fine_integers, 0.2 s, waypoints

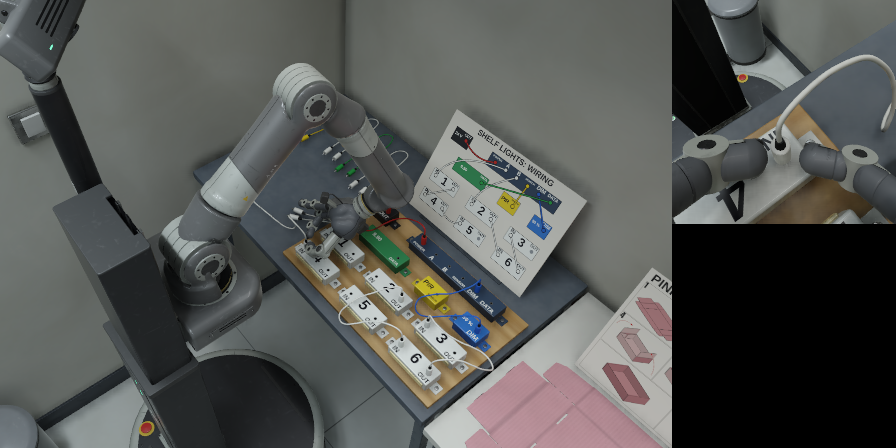R 367 36 886, -64 42 -64, 60 79 -9, 20, tips 0 -23 158, 30 119 162, 0 20 160, -30 123 159. Base. Camera -218 -824 2187, 40 51 -76, 78 -62 0
36712,3565,88569,-7744,-21472,-2410,1985,0,-2288,15778,3034,11851,16236,0,2027,16040,-3034,12258,15897,0,0,0

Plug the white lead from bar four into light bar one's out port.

37980,2765,91043,-7747,-21481,-2417,2196,0,-2414,15792,3034,12280,15828,0,2144,16037,-3034,12556,15598,1,1,-4
